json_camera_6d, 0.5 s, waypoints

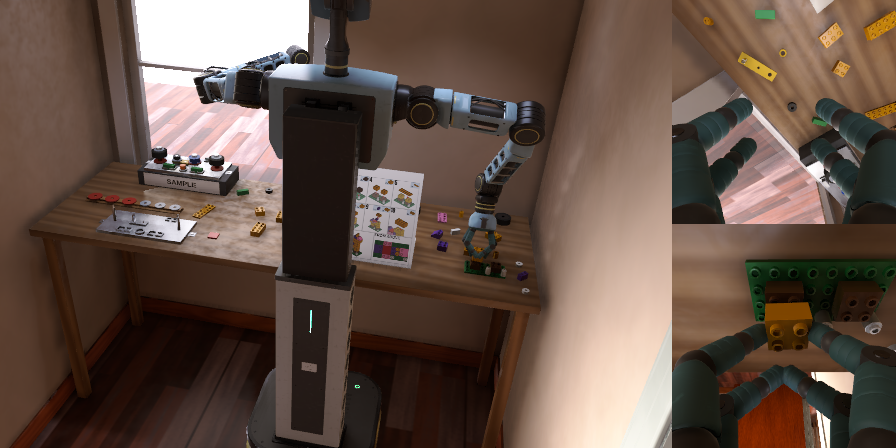R 442 95 1939, -11 98 18, 98 14 -14, 25, tips 18 -17 130, 19 24 131, -19 5 126, -19 -5 126. L -137 -356 2142, -5 86 50, -75 30 -59, 47, tips 19 31 131, 19 -32 131, -19 -31 131, -19 31 131. Base. Camera 1904, 5 -86 -50
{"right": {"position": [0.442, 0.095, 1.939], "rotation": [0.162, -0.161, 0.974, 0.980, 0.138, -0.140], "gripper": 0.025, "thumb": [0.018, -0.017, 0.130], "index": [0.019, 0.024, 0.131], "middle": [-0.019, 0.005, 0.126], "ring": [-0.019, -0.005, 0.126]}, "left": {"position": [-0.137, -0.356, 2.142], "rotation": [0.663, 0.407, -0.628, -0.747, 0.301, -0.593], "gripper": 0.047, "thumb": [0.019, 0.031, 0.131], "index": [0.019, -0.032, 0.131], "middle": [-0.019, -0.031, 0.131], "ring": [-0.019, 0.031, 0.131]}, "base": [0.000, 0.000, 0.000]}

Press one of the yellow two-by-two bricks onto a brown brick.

{"right": {"position": [0.440, 0.097, 1.940], "rotation": [0.162, -0.158, 0.974, 0.981, 0.132, -0.142], "gripper": 0.010, "thumb": [0.019, 0.008, 0.118], "index": [0.019, -0.019, 0.106], "middle": [-0.019, -0.019, 0.110], "ring": [-0.019, 0.019, 0.110]}, "left": {"position": [-0.138, -0.356, 2.142], "rotation": [0.663, 0.407, -0.628, -0.747, 0.302, -0.593], "gripper": 0.047, "thumb": [0.019, 0.031, 0.131], "index": [0.019, -0.032, 0.131], "middle": [-0.019, -0.031, 0.131], "ring": [-0.019, 0.031, 0.131]}, "base": [0.000, 0.000, 0.000]}
